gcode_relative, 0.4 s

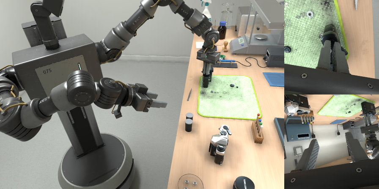R 550 249 248, 3 86 -51, -100 3 -1, 52. L 335 704 102, -1 0 -100, -96 -26 1, 6. Camera 1049 -57 704, -73 35 -59, 50 86 -10

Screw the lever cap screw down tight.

T1 G91 G1 X0.1 Y-0.1 Z0.0
T2 G91 G1 X0.2 Y-0.5 Z0.3 A0.1 B-0.2 C33.9 S22.7
